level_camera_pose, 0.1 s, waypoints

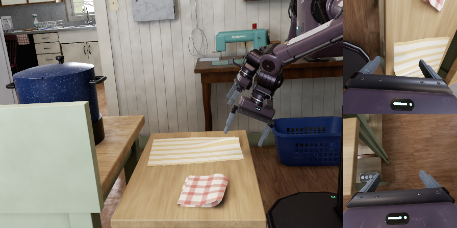R 227 430 1570, -56 83 6, 11 0 99, 110. L 204 438 1129, -41 91 3, -91 -41 10, 110. Camera 1224, -2 29 96, 100 8 0
R557607643444583506511500599110 L551610532459591503409459510110

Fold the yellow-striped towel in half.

R557608643 L555611551446584504416445506110
